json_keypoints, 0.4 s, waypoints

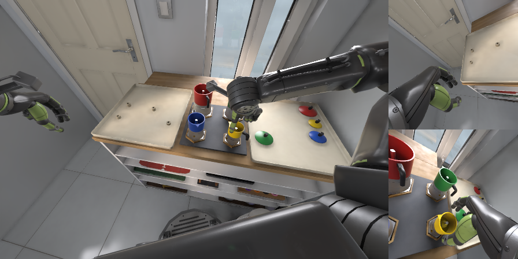R 397 -253 126, 0 -1 -100, 60 -80 1, 75, tips 15 2 124, 24 91 125, 6 91 125, -10 41 64, -22 39 58. L 446 335 204, 1 -1 -100, -99 -17 0, 31, tips 16 -24 124, 23 -69 125, 6 -70 125, -10 -40 66, -21 -39 59. Base. Camera 97 -14 501, 62 -13 -77, -20 -98 0
{"right": {"points": [396.8, -251.3, 246.0, 368.2, -214.9, 125.6, 425.1, -290.5, 126.4], "thumb": [15.2, 1.7, 124.2], "index": [24.1, 91.4, 125.4], "middle": [5.9, 91.4, 125.3], "ring": [-9.8, 40.8, 64.4], "little": [-21.6, 39.4, 58.3]}, "left": {"points": [444.8, 337.1, 323.6, 420.7, 331.1, 203.5, 470.5, 339.6, 203.8], "thumb": [15.5, -23.8, 124.0], "index": [23.5, -69.0, 125.4], "middle": [6.2, -69.6, 125.1], "ring": [-9.7, -40.4, 65.8], "little": [-20.9, -38.8, 59.4]}, "base": [0.0, 0.0, 0.000]}

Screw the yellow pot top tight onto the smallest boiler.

{"right": {"points": [396.4, -250.2, 246.0, 348.8, -245.1, 126.1, 442.8, -258.7, 125.9], "thumb": [15.1, 1.2, 124.1], "index": [24.1, 92.1, 125.4], "middle": [5.8, 91.4, 125.3], "ring": [-9.9, 39.8, 65.9], "little": [-21.3, 39.4, 58.5]}, "left": {"points": [444.5, 336.0, 324.0, 420.7, 330.2, 203.9, 470.3, 338.6, 204.2], "thumb": [15.5, -23.9, 124.0], "index": [23.5, -68.9, 125.4], "ring": [-9.8, -40.0, 65.3], "little": [-20.6, -38.8, 59.4]}}
